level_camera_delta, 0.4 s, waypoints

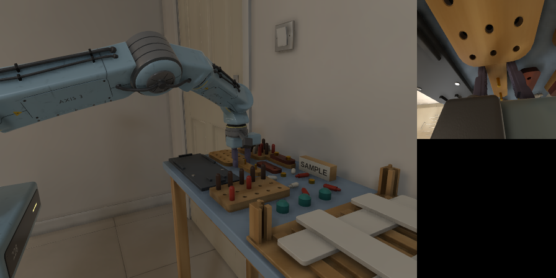R 78 264 785, 0 100 -1, 90 0 43, 31. Base. Camera 278, -1 23 97, 100 4 0

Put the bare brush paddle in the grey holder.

R486471494500500500470 B500500500
